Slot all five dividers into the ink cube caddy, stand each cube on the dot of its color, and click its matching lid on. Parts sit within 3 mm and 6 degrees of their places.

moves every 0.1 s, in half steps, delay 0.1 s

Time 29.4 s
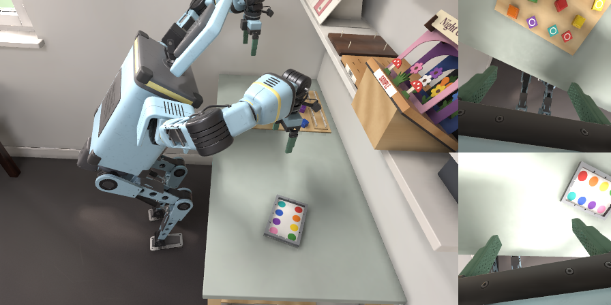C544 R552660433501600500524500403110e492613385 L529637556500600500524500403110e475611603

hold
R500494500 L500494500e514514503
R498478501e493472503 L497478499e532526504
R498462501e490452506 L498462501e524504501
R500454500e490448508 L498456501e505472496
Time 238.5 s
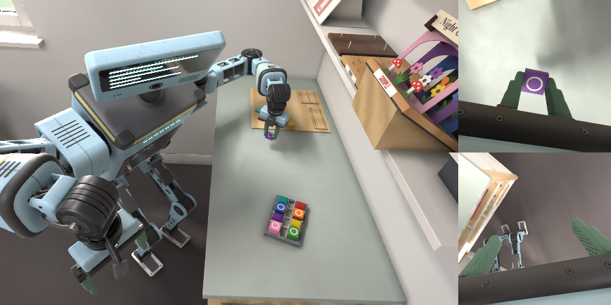C544 R449649315500600499437499422110e375599336 L552699479500600500586500448033e532650555

L480496389500494500500e567504399
L489494388500494500500e560506393
L495498388498494501500e549506393
L500496390
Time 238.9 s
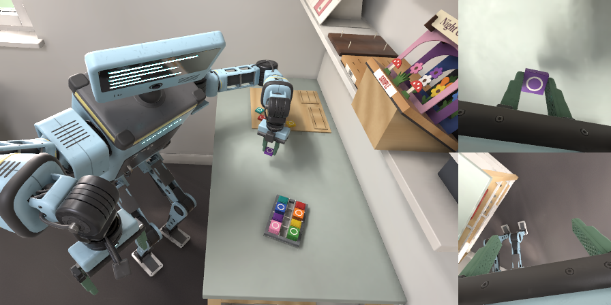C544 R449649315500600499437499422110e375599336 L549699454500600500588500452033e547652533

L500496390499496498500
L500500390500494500500
L501500387500494500500
L504500388497494499500
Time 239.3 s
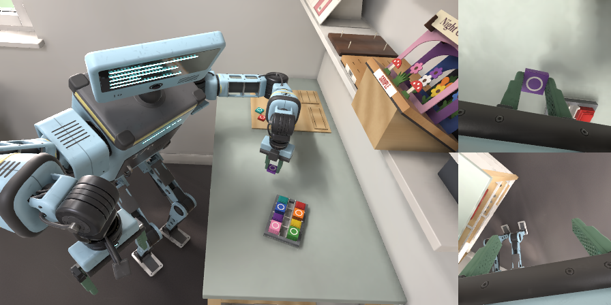C544 R449649315500600499437499422110e375600336 L550698430500600500590500456033e555653509

L502502389497494499500
L502504389497494499500
L502504389499494498500
L502506395500494500500
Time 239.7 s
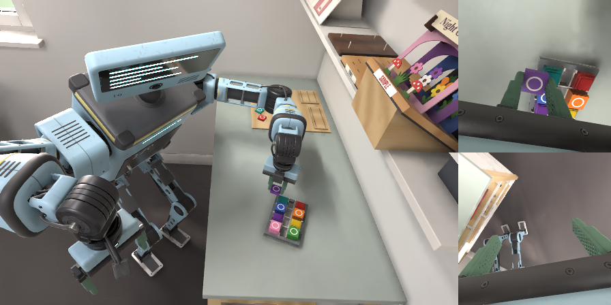C544 R449649316500600499437499422110e375600336 L550699405500600500592500460033e554653484

L503510406
L504514431497498499500
L503516455497498499500
L503510481
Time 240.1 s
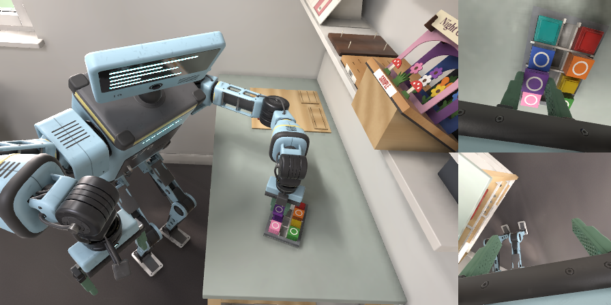C544 R449649315500600499437499422110e375600336 L551701387500600500593500463033e548653464

L502504495
hold
hold
L500510500
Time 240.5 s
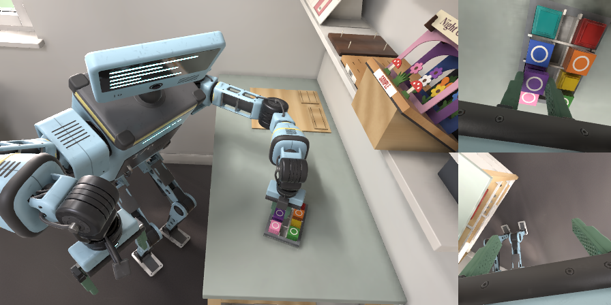C544 R449649316500600499437499422110e375600336 L551702386501600499593499463033e547654462

L500520500499500498500
L501524502
L501522502
L500522500
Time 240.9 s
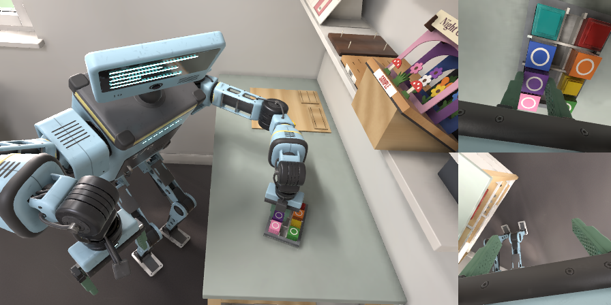C544 R449649315500600499437500422110e375600336 L551706386501600499593498463033e547656462

L500524500
L500524500
L500522500
L500512500
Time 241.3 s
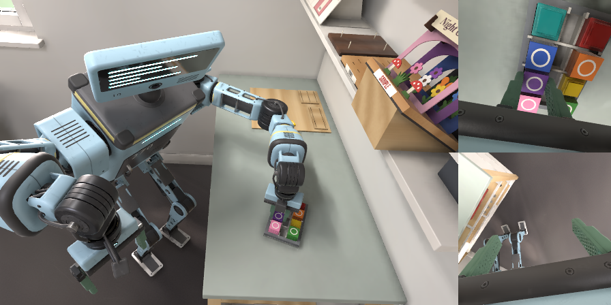C544 R449649316500600499437500422110e375600336 L551706386502600498593498463033e547656463

L500502500
L500500500
hold
hold
L500500500500500500517
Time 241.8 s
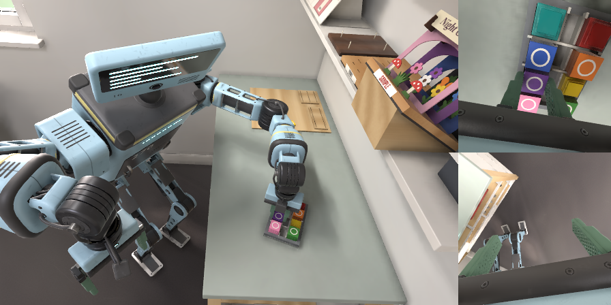C544 R449649315500600499437500422110e375600336 L551706386501600499593498463033e547656462

hold
hold
hold
L500492500
